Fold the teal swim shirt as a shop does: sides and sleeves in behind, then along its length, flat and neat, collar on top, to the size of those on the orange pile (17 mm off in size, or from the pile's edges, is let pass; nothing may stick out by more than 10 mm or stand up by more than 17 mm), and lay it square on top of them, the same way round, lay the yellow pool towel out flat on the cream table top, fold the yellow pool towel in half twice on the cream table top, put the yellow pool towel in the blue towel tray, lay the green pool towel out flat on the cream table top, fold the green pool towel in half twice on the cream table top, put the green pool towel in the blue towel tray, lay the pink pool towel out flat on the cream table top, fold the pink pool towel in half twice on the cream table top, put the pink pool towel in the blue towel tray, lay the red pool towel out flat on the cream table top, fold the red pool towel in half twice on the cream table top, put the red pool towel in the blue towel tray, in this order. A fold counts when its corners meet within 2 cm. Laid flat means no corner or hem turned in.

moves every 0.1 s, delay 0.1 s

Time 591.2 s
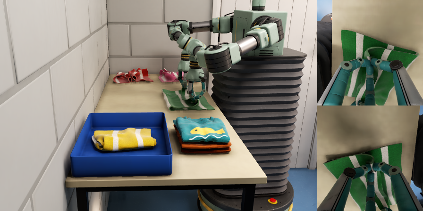C518 R534614683500600500576500435006t500495646i511508645m489509643e524543751 L541614631501600501436501423001t500511643i506496641m494496642e554554562

hold
hold
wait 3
R499499500 L500499500
hold
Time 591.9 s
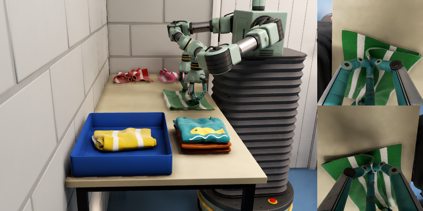C518 R535615683500600500576500435006t500495646i511508645m489509643e524543751 L542615631501600501436501423001t500511643i506496641m494496642e555555562

hold
R500499500
R500499500
hold
hold
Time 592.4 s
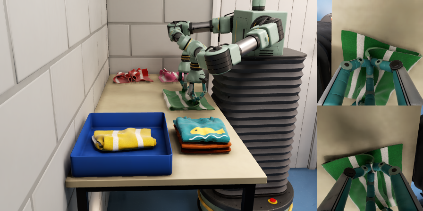C518 R535615683500600500576500435006t500495646i511508645m489509643e524543751 L542615631501600501436501423001t500511643i506496641m494496642e555555562

R501499500 L501499500499500500500
R503499499 L502499499
R505499498 L503499498
R508499497 L505498497
R510498497 L506498496
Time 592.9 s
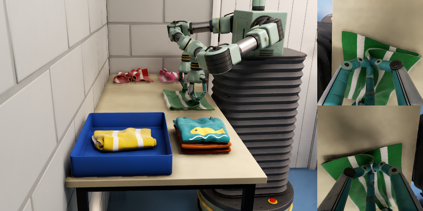C518 R535615683500600500576500435006t500495646i511508645m489509643e524544751 L542615630501600500436501423001t500511643i506496641m494496642e555555562

R511498496 L507498496499501501500
R511498496 L507498496
R510499496 L507498496
R508499497 L506499496
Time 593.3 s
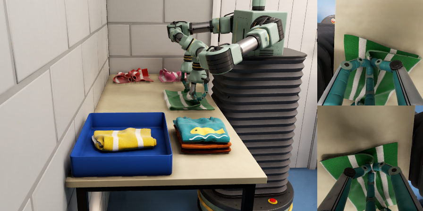C518 R538615681500600500576500435006t500495646i511508645m489509643e523544749 L544615629500600500435500424001t500511643i506496641m494496642e556554561

R506499498
L503499499
hold
hold
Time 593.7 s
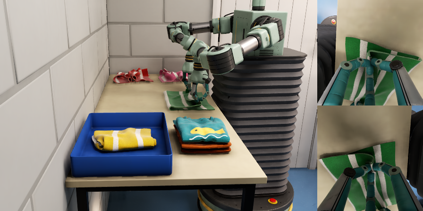C518 R540615680500600500576500435006t500495646i511508645m489509643e523545747 L545615628500600500435500424001t500511643i506496641m494496642e557554560

hold
L502499501
L504498501
L506498501
L508498500500499500500
L508499500
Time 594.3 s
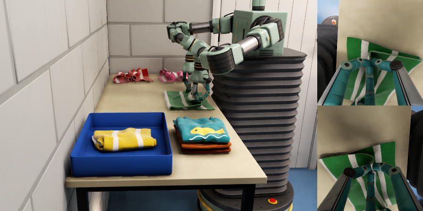C518 R540615681500600500576500435006t500495646i511508645m489509643e523545747 L546615628500600500435500424001t500511643i506496641m494496642e557554560

L507499500
hold
hold
hold
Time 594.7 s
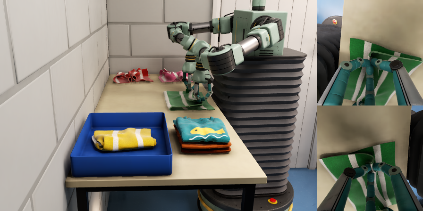C518 R540615681500600500576500435006t500495646i511508645m489509643e523545747 L548615628500600500436500423001t500511643i506496641m494496642e557555559

hold
Rt500527479i465479470m528481476 Lt500477485i476515479m525515478
Rt500509491i482488487m514489490 Lt500492494i491506493m510506492
Rt500486499i504501499m495501501 Lt500510501i510495503m490495502
Rt500478500i513507501m487506503 Lt500517503i518490505m482490505
Rt500478501i514510502m485509504 Lt500518504i520489506m480489506
Rt500485501m488507503 Lt500511503i514493504m486492504
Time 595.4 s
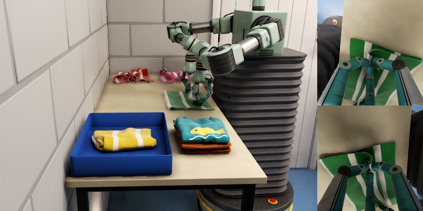C518 R540615681500600500576500435016t500484645i514507644m485508644e523545747 L548615628500600500436500423015t500518644i512493643m488493643e557555559

Rt500496501i505503501m496502501 Lt500503501i505497501m495497501
Ri501500500
Li499500500
Rt500501500
hold
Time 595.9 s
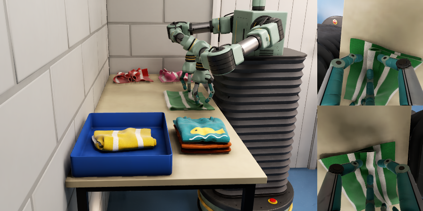C518 R540615681500600500576500435041t500472647i525514647m475514647e523545747 L548615628500600500436500423041t500528647i524486647m475486647e557555559

hold
R501489501499498500500t500492500i507504500m493504500 L501489501501502501500t500508500i507496500m494496500
R501481501499497500500t500485500i512507500m487507500 L501480501501503501500t500515500i513493500m488493500
R500475500499494501500m488507500 L501475500501506500500
R500476500500492500500 L500476500500508500500
R495480498500489499500 L495481501500511499500
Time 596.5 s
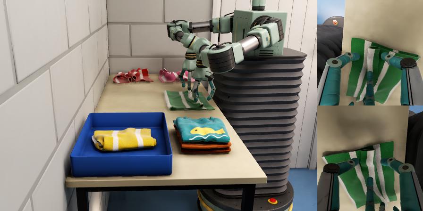C518 R540611681500600499578500438063t500459647i534519647m466519647e523542748 L548611628500600500434500425063t500541647i534480647m466480647e557552559

R490485497500486498500 L489485501500514498500
R483490494500482497500 L481489502501518497500
R477492492500480496500 L474491502501520496500
R473494490499478496500 L469494503501522496500
